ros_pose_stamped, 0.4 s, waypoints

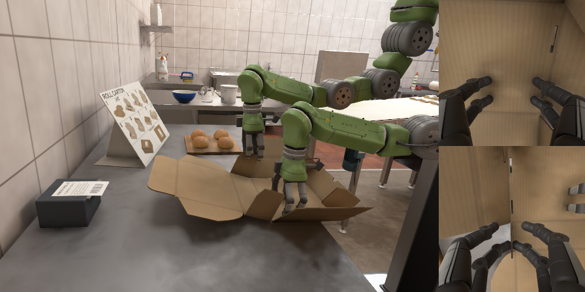R 600 -135 72, -9 0 -100, 3 100 0, 38, tips 18 -29 147, 18 24 147, -18 7 145, -18 -8 145. L 542 62 -6, 1 0 -100, 0 100 0, 66, tips 19 41 142, 18 -41 142, -18 -41 142, -18 41 143. Base. Camera 846 730 404, -14 -93 -33, -99 13 5
right_pose: {position: {x: 0.5999, y: -0.1355, z: 0.0721}, orientation: {x: -0.013, y: -0.999, z: 0.002, w: 0.045}}
right_gripper: {position: 0.0376}
right_thumb: {thumb_x: 0.0184, thumb_y: -0.0291, thumb_z: 0.1469}
right_index: {index_x: 0.0184, index_y: 0.0244, index_z: 0.1466}
right_middle: {middle_x: -0.0184, middle_y: 0.0067, middle_z: 0.1446}
right_ring: {ring_x: -0.0184, ring_y: -0.0076, ring_z: 0.1446}
left_pose: {position: {x: 0.5422, y: 0.0618, z: -0.0064}, orientation: {x: 0.002, y: 1.000, z: -0.002, w: 0.005}}
left_gripper: {position: 0.0659}
left_thumb: {thumb_x: 0.0189, thumb_y: 0.0410, thumb_z: 0.1423}
left_index: {index_x: 0.0184, index_y: -0.0409, index_z: 0.1424}
left_middle: {middle_x: -0.0184, middle_y: -0.0408, middle_z: 0.1425}
left_ring: {ring_x: -0.0184, ring_y: 0.0411, ring_z: 0.1425}
base: {forward: 0.0000, left: 0.0000, turn_left: 0.000}

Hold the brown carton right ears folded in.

right_pose: {position: {x: 0.5886, y: -0.1357, z: 0.0717}, orientation: {x: -0.013, y: -0.999, z: 0.002, w: 0.046}}
right_gripper: {position: 0.0372}
right_thumb: {thumb_x: 0.0184, thumb_y: -0.0290, thumb_z: 0.1466}
right_index: {index_x: 0.0184, index_y: 0.0240, index_z: 0.1463}
right_middle: {middle_x: -0.0184, middle_y: -0.0086, middle_z: 0.1365}
right_ring: {ring_x: -0.0184, ring_y: 0.0040, ring_z: 0.1394}
left_pose: {position: {x: 0.5400, y: 0.0625, z: -0.0167}, orientation: {x: 0.000, y: 1.000, z: -0.001, w: 0.001}}
left_gripper: {position: 0.0720}
left_thumb: {thumb_x: 0.0189, thumb_y: 0.0412, thumb_z: 0.1423}
left_index: {index_x: 0.0184, index_y: -0.0460, index_z: 0.1453}
left_middle: {middle_x: -0.0184, middle_y: -0.0412, middle_z: 0.1431}
left_ring: {ring_x: -0.0184, ring_y: 0.0439, ring_z: 0.1445}
base: {forward: -0.0002, left: 0.0001, turn_left: 0.001}
